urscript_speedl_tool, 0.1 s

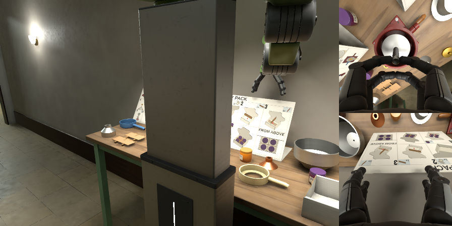R 507 255 1251, 0 100 0, -76 0 65, 126, tips 18 -74 147, 18 74 147, -18 74 147, -18 -74 147. L 47 364 1355, -1 100 1, 7 1 -100, 11, tips 18 14 131, 18 -13 131, -18 -6 130, -18 6 130. Base. Camera 1344, -1 27 96, 100 3 0

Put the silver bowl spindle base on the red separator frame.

speedl(in_tool([0.000, 0.000, 0.000, 0.00, 0.00, 0.00]), a=5) # right
rq_move(0) # right
set_thumb([0.000, 0.000, 0.000]) # right
set_index([0.000, 0.000, 0.000]) # right
set_middle([0.000, 0.000, 0.000]) # right
set_ring([0.000, 0.000, 0.000]) # right
speedl(in_tool([0.000, 0.000, 0.000, 0.00, -0.05, 0.00]), a=5) # left
rq_move(226) # left
set_thumb([0.000, 0.010, 0.000]) # left
set_index([0.000, 0.000, 0.000]) # left
set_middle([0.000, 0.000, 0.000]) # left
set_ring([0.000, 0.000, 0.000]) # left
set_base([0.000, 0.000, 0.00])
